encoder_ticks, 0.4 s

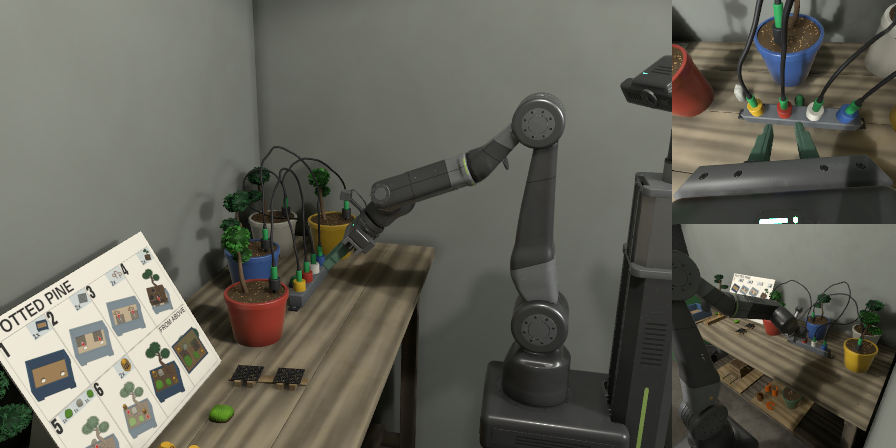R joints 4 11 101 22 25 -30, 552 -57 86, 70 12 -71, 16 -99 0, 31. Torso joints 258. Base. Camera 131 1424 692, 25 -92 -32, -97 -26 -1
2092,2177,3194,2301,2338,1711,31,258,0,0,2048

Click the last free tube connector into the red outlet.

2115,2062,3268,2305,2382,1698,50,258,0,0,2048
